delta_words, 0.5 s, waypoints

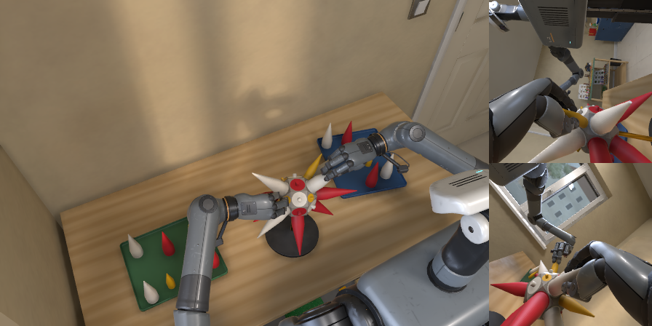R 212 937 701, -71 70 -11, -59 -67 -45, 17, tips 16 29 123, 25 62 125, 6 63 124, -14 42 56. L 65 962 624, 57 55 61, -82 45 35, 9, tips 17 -31 123, 24 -57 125, 6 -57 125, -14 -43 56. Base. Camera 1253, -2 78 62, 100 3 0

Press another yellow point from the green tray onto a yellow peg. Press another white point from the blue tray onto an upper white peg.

R right 1 up 2 away 1 tipaway 0 close 15t504526491i499486495m500488495r500500500 L left 1 up 1 near 1 tipaway 0 close 9t503473489i499514494m500515492r500501500 B500500500
